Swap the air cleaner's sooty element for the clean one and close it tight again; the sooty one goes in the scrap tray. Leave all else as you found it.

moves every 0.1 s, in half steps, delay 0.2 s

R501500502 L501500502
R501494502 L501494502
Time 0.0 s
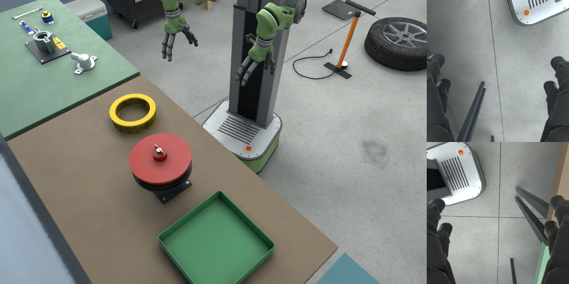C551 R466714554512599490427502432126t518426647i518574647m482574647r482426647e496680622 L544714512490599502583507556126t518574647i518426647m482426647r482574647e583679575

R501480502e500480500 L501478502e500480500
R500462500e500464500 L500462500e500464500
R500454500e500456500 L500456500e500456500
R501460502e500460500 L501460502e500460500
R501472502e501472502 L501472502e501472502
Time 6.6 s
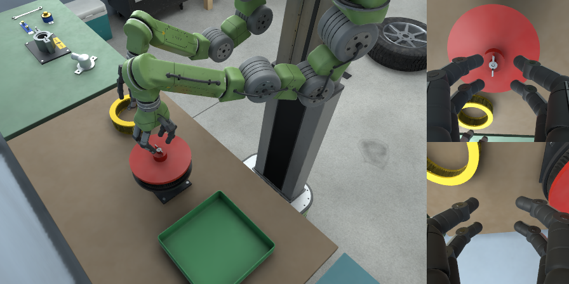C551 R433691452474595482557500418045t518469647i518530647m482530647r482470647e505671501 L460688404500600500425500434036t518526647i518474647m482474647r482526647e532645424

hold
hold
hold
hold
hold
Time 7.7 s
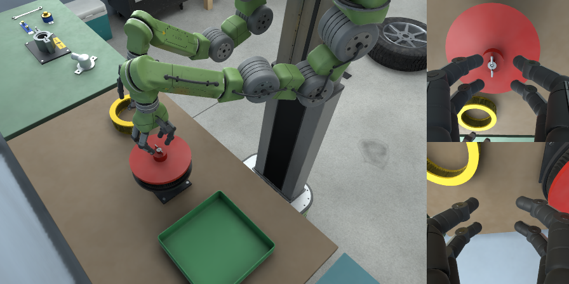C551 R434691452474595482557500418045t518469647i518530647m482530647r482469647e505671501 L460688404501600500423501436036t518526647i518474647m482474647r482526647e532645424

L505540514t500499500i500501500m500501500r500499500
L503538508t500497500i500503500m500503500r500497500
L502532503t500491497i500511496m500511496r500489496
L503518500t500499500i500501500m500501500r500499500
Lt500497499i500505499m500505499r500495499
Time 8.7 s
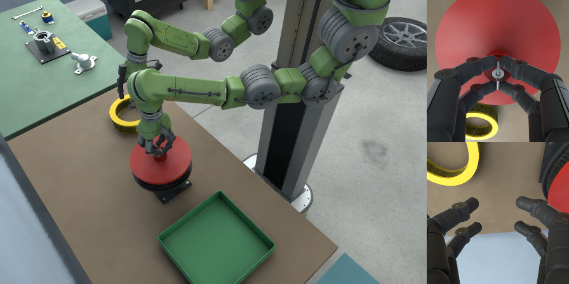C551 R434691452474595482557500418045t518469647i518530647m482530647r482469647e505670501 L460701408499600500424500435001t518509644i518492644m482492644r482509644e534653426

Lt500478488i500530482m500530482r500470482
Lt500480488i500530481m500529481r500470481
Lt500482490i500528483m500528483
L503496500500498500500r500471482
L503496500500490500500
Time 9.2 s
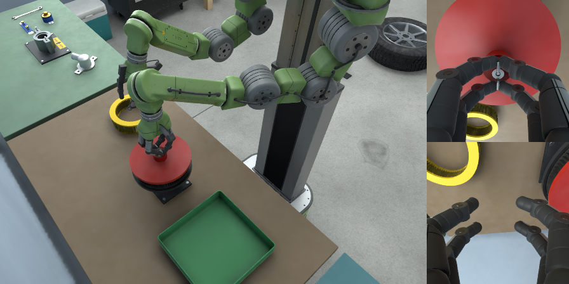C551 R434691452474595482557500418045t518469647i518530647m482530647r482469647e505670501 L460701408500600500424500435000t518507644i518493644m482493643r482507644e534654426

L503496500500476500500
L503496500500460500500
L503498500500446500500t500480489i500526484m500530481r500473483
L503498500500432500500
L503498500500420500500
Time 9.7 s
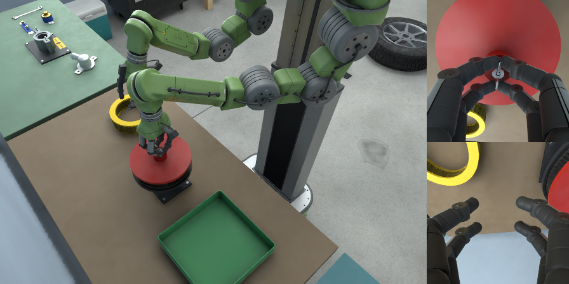C551 R434691452474595482557500418045t518469647i518530647m482530647r482469647e505670501 L460701408500600500439500421000t518509645i518495643m482492644r482506644e534654426

L503498500500410500500
L503498500500406500500
L504498499501406502500
L504498499501406502500
L503498500500406500500
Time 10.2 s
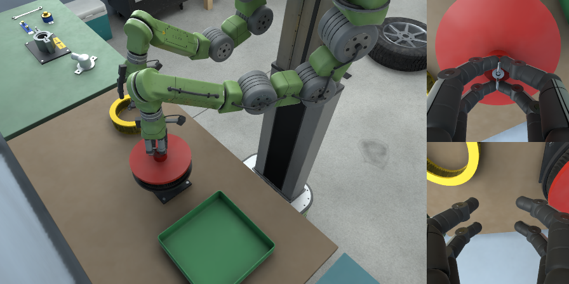C551 R434691452474595482557500418045t518469647i518530647m482530647r482469647e505670501 L460701408500600500511500401000t518508644i518494644m482493644r482506644e533658426

L503498500500408500500e495502496
L503498500500408500500e498496497
L504498499500406500500e499496498
L503498500501406502500e498500497
L503498500501412502500
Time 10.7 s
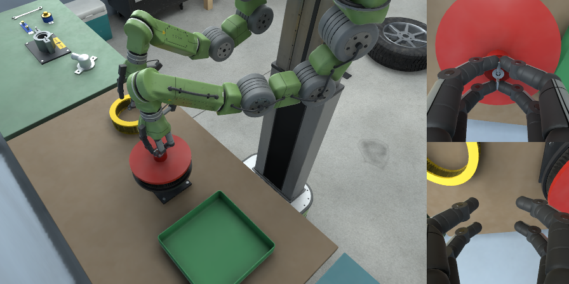C551 R434691452474595482557500418045t518469647i518530647m482530647r482469647e505670501 L460701408500600500581500442000t518508644i518494644m482493644r482506644e532661425

L503498500501444502500
L503498500500478500500
hold
hold
hold
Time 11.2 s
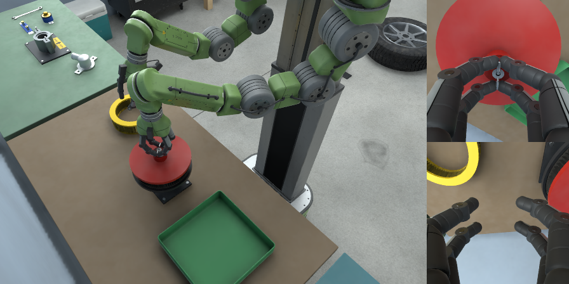C551 R434691452474595482557500418045t518469647i518530647m482530647r482469647e505670501 L460701408500600500599500489000t518508644i518494644m482493644r482506644e532662425

hold
L506498501
L507496503
hold
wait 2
Lt500486492i500521488m500523487r500479488
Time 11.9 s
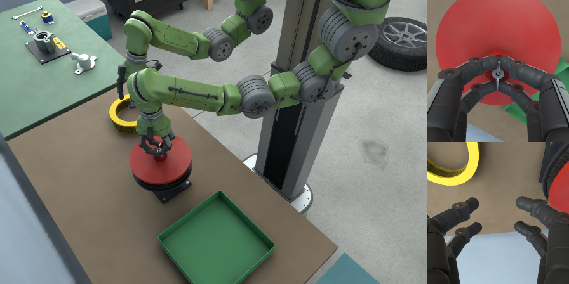C551 R433691452474595482557500418045t518469647i518530647m482530647r482469647e505670501 L460701408500600500599500489000t518508644i518494644m482493644r482506644e532662425

Lt500495498i500508497m500509497r500492497
L507492503t500499500i500501500m500501500r500499500
L507476503t500499500r500499500
L504460502500506500500i500502499m500502499
L503464500500544500500
L504484499500584500500t500500501i500499500m500501500r500501500
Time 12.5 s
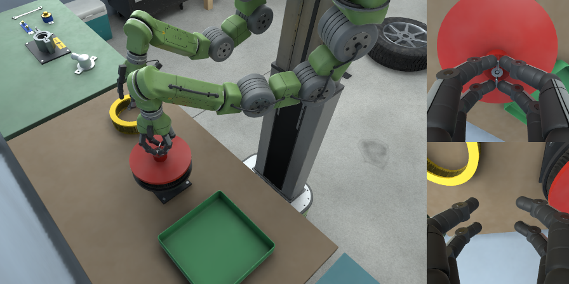C551 R434691452474595482557500418045t518469647i518530647m482530647r482469647e505670501 L460698409500600500599500488001t518508645i518492645m482490645r482507645e532661425

L504498499500604500500t500502501i500497501m500498501r500503501
L502500499500608500500t500503501i500496501m500497501r500504501
L502500499500608500500i500496501m500497501r500504501
L503498500498608501500t500502501i500497501r500503501
L503498500498608501500
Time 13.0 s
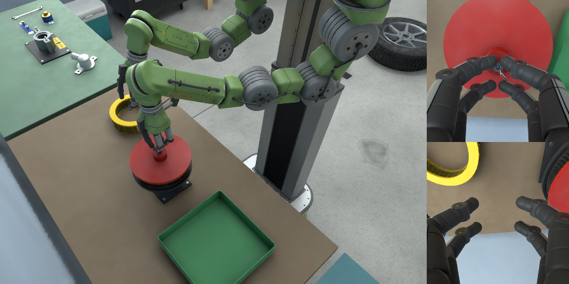C551 R434691452474595482557500418045t518469647i518530647m482530647r482469647e505670501 L460695409500600500562500421004t518510646i518491645m482490646r482509645e532654425

L504498502500608500500m500499501
L504498499500606500500
L504500499498608501500
L503500500498608501500
L503498500500608500500e500488500
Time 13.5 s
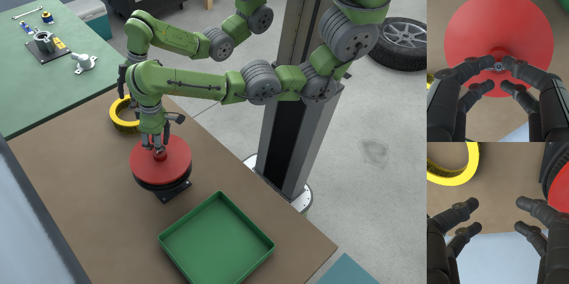C551 R434691452474595482557500418045t518469647i518530647m482530647r482469647e505670501 L460695409500600500470500405007t518512647i518488646m482488647r482511646e534650426

L503496500500608500500e497496500
L503498500500608500500e497502500
L503500500498608501500
L503498500498600501500e500496500
L503498500500566500500
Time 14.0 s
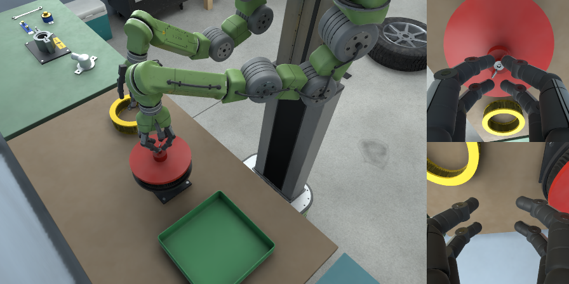C551 R434691452474595482557500418045t518469647i518530647m482530647r482469647e505670501 L460695409500600500404500473007t518512647i518488646m482488647r482511646e534647426

L503498500500526500500
hold
hold
L503520500
L503538500500492500500
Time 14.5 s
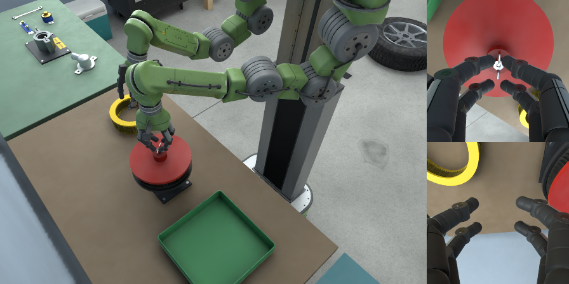C551 R434691452474595482557500418045t518469647i518530647m482530647r482469647e505670501 L460695409500600500401500511007t518512647i518488646m482488647r482511646e534647426

L504532499500454500500
L502510499501412502500
L503500500500390500500
L504500499500386500500
L504498499500386500500t501499499
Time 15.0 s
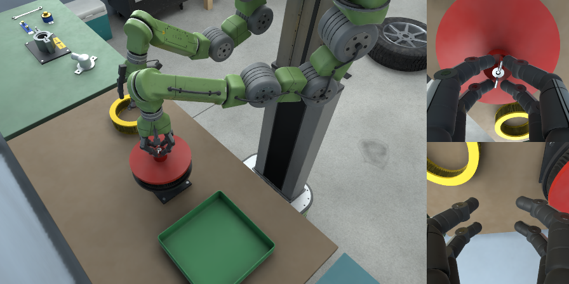C551 R434691452474595482557500418045t518469647i518530647m482530647r482469647e505670501 L460700409499600500405500470008t518513647i518488646m482488647r482511646e534652426

L504498499500386500500
L503498500500386500500
L504498502501386502500t500498499
L504498502501386502500
L504500499502386499500t500497499e495508496
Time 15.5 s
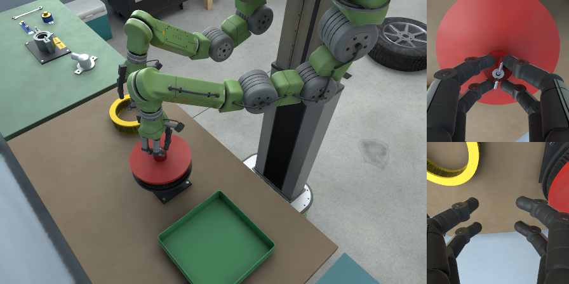C551 R434691452474595482557500418045t518469647i518530647m482530647r482469647e505670501 L460700408500600499477499403009t519513647i518488646m482488647r482511646e533658426

L503498500502386499500e496498498
L503498500500386500500e499498498
L503498500500386500500m500501499e499502498
L503498500501386502500e499500498
L503498500501386502500t500498500e499500498
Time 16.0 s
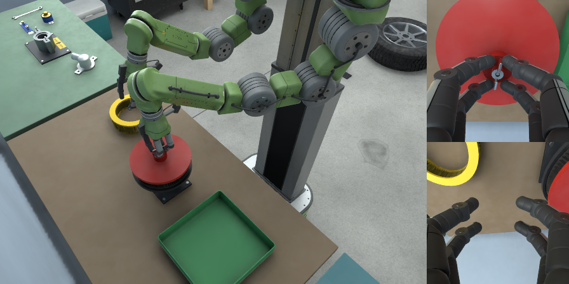C551 R434691452474595482557500418045t518469647i518530647m482530647r482469647e505670501 L460701408500600500571500430008t519512646i518488646m482487647r482511646e532660425

L503494500500394500500m500502499
L503476500500432500500
L503460500500480500500
L504468499500542500500m500503499
L504488499500588500500t499500500m500501500
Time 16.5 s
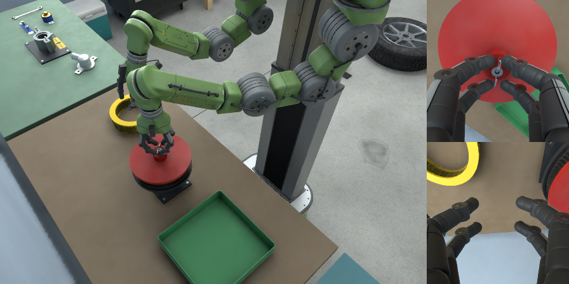C551 R434691452474595482557500418045t518469647i518530647m482530647r482469647e505670501 L460697409500600500600500504007t519511647i518488646m482487646r482511646e532660425

L503498500500610500500t500501500m500500501
L503498500500614500500
L503498500500614500500t500501500m500499500
L503500500498612501500
L503498500498614501500
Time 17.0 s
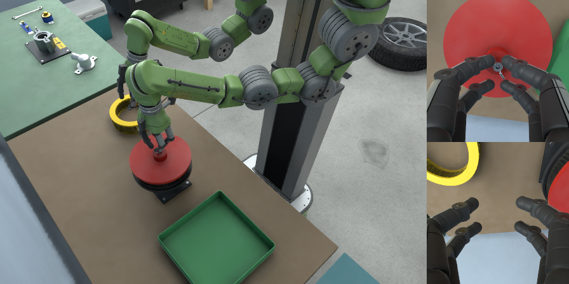C551 R434691452474595482557500418045t518469647i518530647m482530647r482469647e505670501 L460695409500600500571500429007t519511646i518488646m482488647r482511646e532654425

L503498500500614500500
L503498500500614500500
L504500499500614500500
L504500499498614501500
L503498500498614501500e500494500
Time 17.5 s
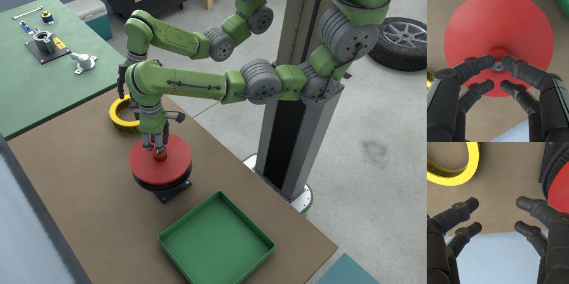C551 R434691452474595482557500418045t518469647i518530647m482530647r482469647e505670501 L460695409500600500476500403007t518512647i518488646m482488646r482511646e534649426

L503498500500614500500e497502500
L503498500500612500500e496502498
L503498500498612501500e497500500
L503498500498606501500e498498501
L503498500500570500500
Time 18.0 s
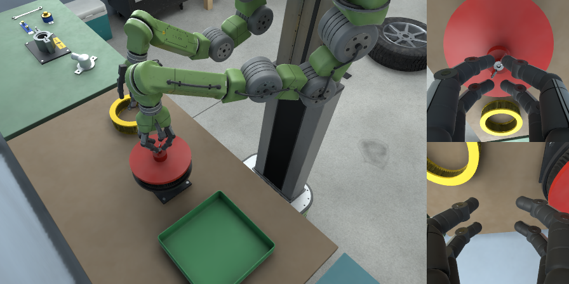C551 R434691452474595482557500418045t518469647i518530647m482530647r482469647e505670501 L460695409500600500404500470007t518512647i518488646m482488646r482511646e534647426

hold
hold
hold
L503520500
L503538500500492500500
